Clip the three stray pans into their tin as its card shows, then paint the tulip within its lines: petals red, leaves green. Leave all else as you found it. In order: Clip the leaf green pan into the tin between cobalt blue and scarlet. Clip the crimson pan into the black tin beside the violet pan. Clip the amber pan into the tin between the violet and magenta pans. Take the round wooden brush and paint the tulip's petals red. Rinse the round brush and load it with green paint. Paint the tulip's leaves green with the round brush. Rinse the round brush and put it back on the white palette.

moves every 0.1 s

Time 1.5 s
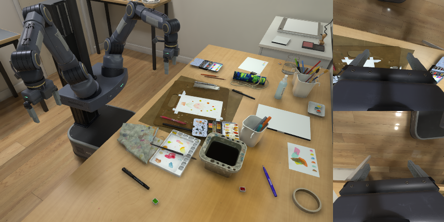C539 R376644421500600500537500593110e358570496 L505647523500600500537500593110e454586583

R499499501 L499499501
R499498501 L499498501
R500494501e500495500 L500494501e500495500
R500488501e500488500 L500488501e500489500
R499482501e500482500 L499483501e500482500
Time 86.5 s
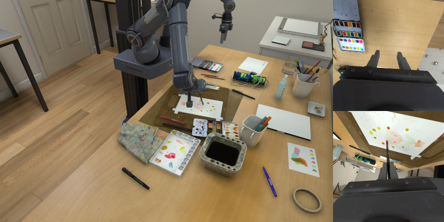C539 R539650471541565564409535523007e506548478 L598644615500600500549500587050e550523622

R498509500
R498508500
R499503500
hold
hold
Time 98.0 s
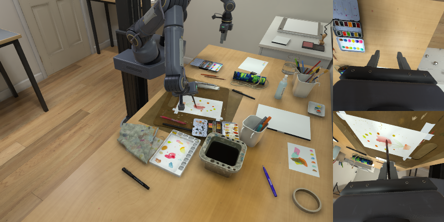C539 R530652468540565564409535522007e504549475 L598644615500600500549500587050e550523622

R499499501
hold
R499498501500501500500
R500489501501505501500
R501478501502510502500
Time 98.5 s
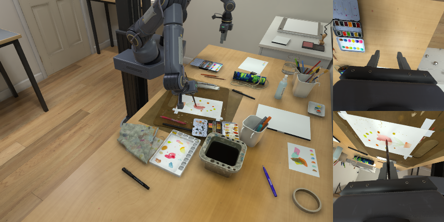C539 R530649468543565563410533527007e503548476 L598644615500600500549500587050e550523622

R503464501503516502500
R505457498504522503500
R507459486505526504500
R509469472506527504500
R511480458506528503500
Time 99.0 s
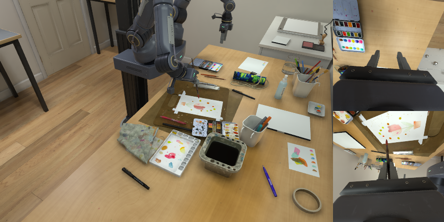C539 R534631460562564545428524565007e493534485 L597644615500600500549500587050e550523622

R513489449506528503500
R513493443506528504500
R514495440505528504500
R514494438505530504500e513512493
R514494438505530504500
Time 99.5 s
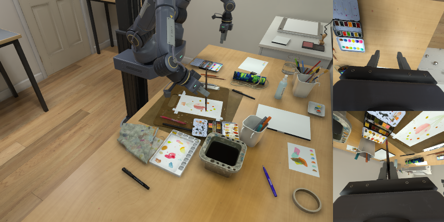C539 R541627429574566516469511594007e496539481 L597644615500600500549500587050e550523622

R514494436505530504500
R513494435505530504500
R513494435506530504500
R512495437505529504500
R511497441503521503500
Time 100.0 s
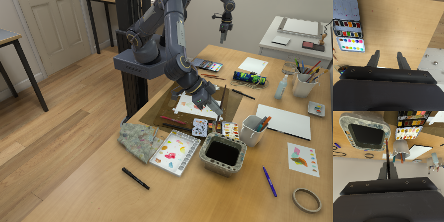C539 R548625396569571486519501598007e503548476 L598644615500600500549500587050e550523622

R508499449501512502500
R505508459501506501500
R503519472500502500500
R501530485
R500535495
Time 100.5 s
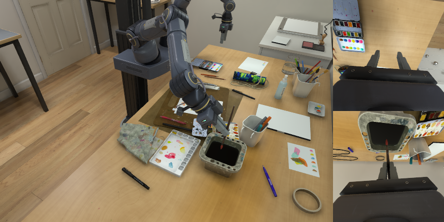C539 R550634379567572482526500597007e505565465 L597644615500600500549500587050e550523622

R499530501
R499522502
R499510502
R499501501
R500488500
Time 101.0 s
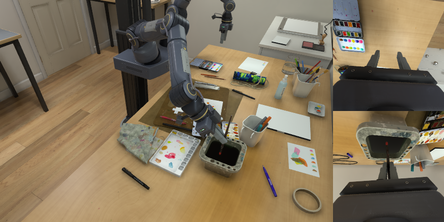C539 R550641380567572482526500596007e505570463 L597644615500600500549500587050e550523622

R501477501
R502466503
R502462507
R502468519500497500500
R503480534500493500500
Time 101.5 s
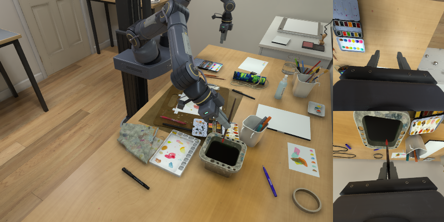C539 R551626385567572484524500597007e505560468 L597644615500600500549500587050e550523622

R504492547500490500500
R505498556500489500500
R505502563500488500500
R505503565500488500500
R504504565500488500500
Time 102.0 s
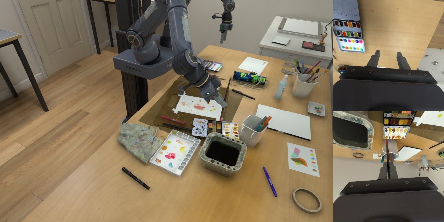C539 R554626415570572497504501600007e505544482 L597644615500600500549500587050e550523622

R504505565501487501500
R505505565501487501500
R505504564500487500500e496483524
R505504566500487500500
R504504564500488500500
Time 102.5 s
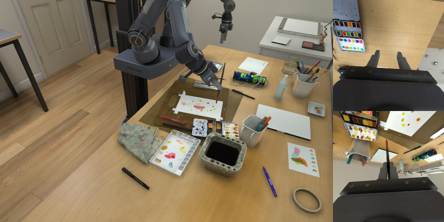C539 R557629449568572513481501598007e502533495 L598644615500600500549500587050e550523622

R504504564500488500500
R504504563500488500500
R504504564501488501500
R504504565501487500500
R504504564500487500500e498492519
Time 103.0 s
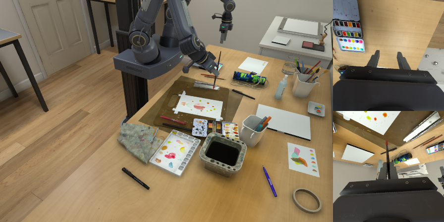C539 R560631482564572527460500592007e497526505 L598644615500600500549500587050e550523622

R504504562500488500500e500494519
R505504564500488500500e501495519
R504504564500488500500e501496518
R504504564500488500500e503497519
R504504563500488500500e505499519
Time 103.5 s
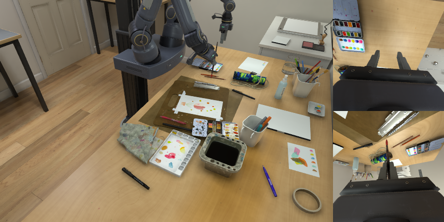C539 R563634515556572540442500581007e498524515 L598644615500600500549500587050e550523622

R504504564500488500500e507500521
R504504564500488500500e509501522
R504504564500488500500e510503524
R504504562501488500500e511504525
R504504564501488500500
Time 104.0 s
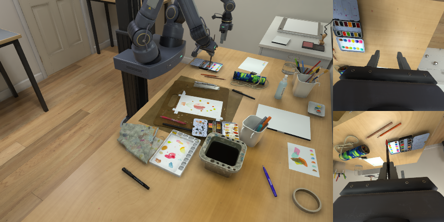C539 R566636549546573551425500566007e502524527 L598644615500600500549500587050e551523622

R504503562500488500500
R503503558500488499500
R503504552501490499500
R502510541501492500500e513511523
R501515528500494500500
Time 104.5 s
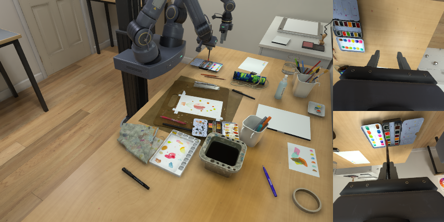C539 R568640576536573559414500552007e508529540 L598644615500600500549500587050e550523622

R500517515
R499516506
R499510500
hold
hold
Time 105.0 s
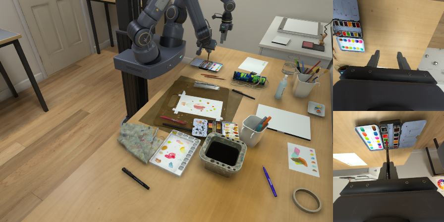C539 R568646579535572559414500550007e513533544 L598644615500600500549500587050e550523622

hold
hold
hold
R498499498
hold
